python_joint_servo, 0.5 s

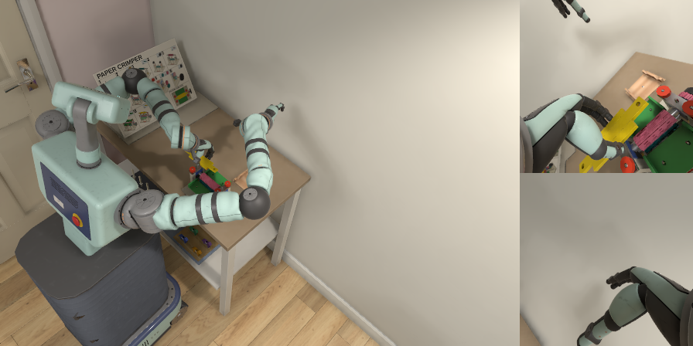R joints 107 81 -84 105 -140 50 -130, 647 -240 313, 47 7 -88, 87 13 48, 81, tips 13 -10 103, 18 89 104, 3 90 105. L joints 113 20 -78 103 105 -114 144, 422 -113 178, -3 1 -100, -100 2 3, 35, tips 12 -12 105, 20 -60 105, 5 -60 106. Torso joints 196. Base. Camera -280 -830 1363, 52 35 -78, 64 -76 9
right.servo_j([1.867, 1.408, -1.461, 1.829, -2.439, 0.881, -2.273])
right.gripper.move(0.081)
right.move_thumb(0.013, -0.010, 0.103)
right.move_index(0.018, 0.089, 0.104)
right.move_middle(0.003, 0.090, 0.105)
left.servo_j([1.977, 0.346, -1.364, 1.802, 1.827, -1.986, 2.510])
left.gripper.move(0.035)
left.move_thumb(0.012, -0.012, 0.105)
left.move_index(0.020, -0.060, 0.105)
left.move_middle(0.005, -0.060, 0.106)
torso.move(0.196)
base.move(0.000, 0.000, 0.000)

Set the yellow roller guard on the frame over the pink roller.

right.servo_j([1.867, 1.407, -1.461, 1.829, -2.440, 0.881, -2.272])
left.servo_j([1.955, 0.180, -1.401, 1.674, 1.711, -1.944, 2.504])
left.gripper.move(0.020)
left.move_thumb(0.012, -0.022, 0.104)
left.move_index(0.019, -0.058, 0.105)
left.move_middle(0.005, -0.053, 0.104)
